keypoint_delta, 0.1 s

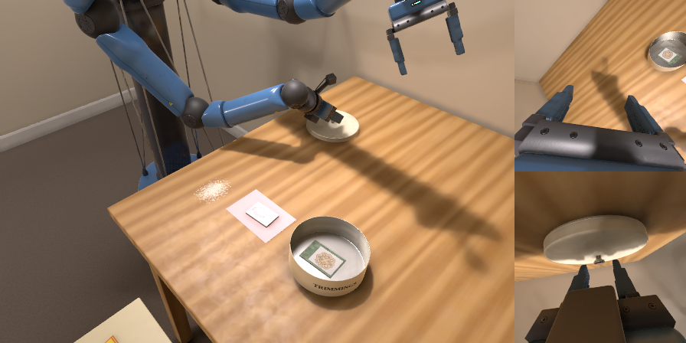R 233 624 979, 62 62 49, -62 0 79, 45. L 339 305 680, 35 81 -47, -89 44 10, 94. Camera 673, -1 66 75, 100 1 0

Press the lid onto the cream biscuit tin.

R505510504476499531525499468 L500500500
